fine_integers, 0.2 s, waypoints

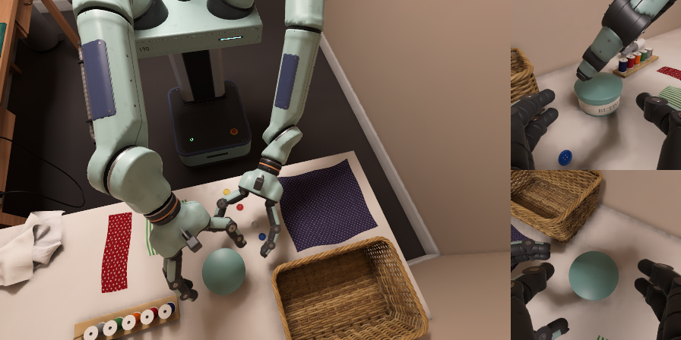R 941 -73 133, 56 30 -77, 46 -89 0, 121, tips 0 -73 177, 15 71 178, -15 71 178. L 892 0 81, 74 -57 -34, -61 -79 0, 117, tips 0 71 176, 15 -69 178, -15 -69 178. Camera 962 -22 691, -36 16 -92, 26 96 7
94083,-7281,13324,-27291,-6677,-9819,12111,0,-7276,17674,1517,7085,17830,-1517,7084,17830,89189,-18,8106,21853,-7485,15283,11715,0,7057,17625,1517,-6908,17794,-1517,-6908,17794

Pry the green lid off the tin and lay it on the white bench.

94072,-7374,13434,-27274,-6677,-9897,12160,0,-7299,17669,1517,7120,17825,-1517,7120,17825,89168,87,8184,21874,-7472,15308,11768,0,7079,17621,1517,-6881,17829,-1517,-6882,17829
